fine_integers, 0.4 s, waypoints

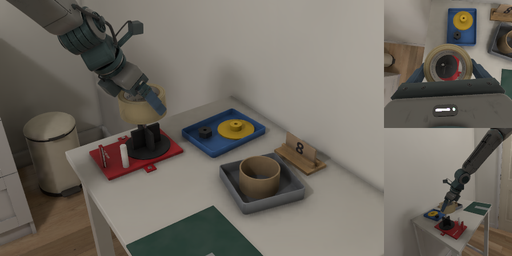R 556 69 1004, 52 6 -85, 13 -99 1, 104. Base. Camera 159 -698 1457, 48 70 -53, 81 -58 -4
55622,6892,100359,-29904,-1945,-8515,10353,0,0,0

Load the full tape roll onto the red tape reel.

56446,8814,95915,-29669,-2534,-8492,9356,-1,0,-2
